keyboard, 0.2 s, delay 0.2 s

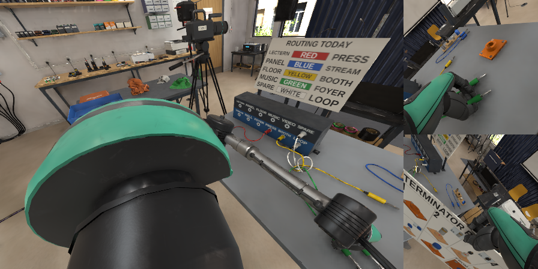R 624 108 -200, -6 100 -2, 41 4 91, 0, tips 15 40 125, 22 52 126, 4 51 123, -13 49 122, -27 49 108. L 320 466 90, 1 100 -4, -97 0 -26, 9, tips 15 -34 124, 23 -59 125, 6 -59 125, -10 -40 63, -21 -39 57. Base. Head 69 37. Camera 480, -5 63 77, 100 9 0

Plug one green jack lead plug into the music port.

R> middle 0 1 1 L> d1 r6 w1 j2 x9 ring 0 0 -2
